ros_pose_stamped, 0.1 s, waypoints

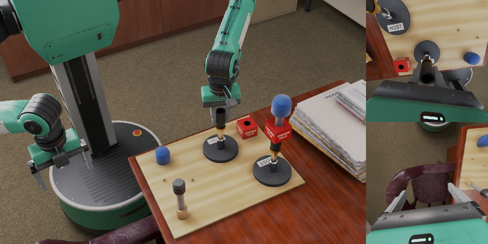R 651 -225 247, 0 0 -100, 0 100 0, 110. L 616 263 153, -1 0 -100, -43 -90 0, 31. Camera 1372 -248 1036, -64 32 -70, 50 86 -6
right_pose: {position: {x: 0.6509, y: -0.2246, z: 0.2472}, orientation: {x: 0.000, y: 1.000, z: 0.001, w: 0.002}}
right_gripper: {position: 0.1100}
left_pose: {position: {x: 0.6163, y: 0.2629, z: 0.1531}, orientation: {x: -0.976, y: 0.219, z: 0.003, w: 0.001}}
left_gripper: {position: 0.0306}

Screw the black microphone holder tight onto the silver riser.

right_pose: {position: {x: 0.6505, y: -0.2252, z: 0.2471}, orientation: {x: 0.000, y: 1.000, z: 0.000, w: 0.000}}
left_pose: {position: {x: 0.6165, y: 0.2631, z: 0.1532}, orientation: {x: -0.977, y: 0.215, z: 0.003, w: 0.001}}
left_gripper: {position: 0.0426}
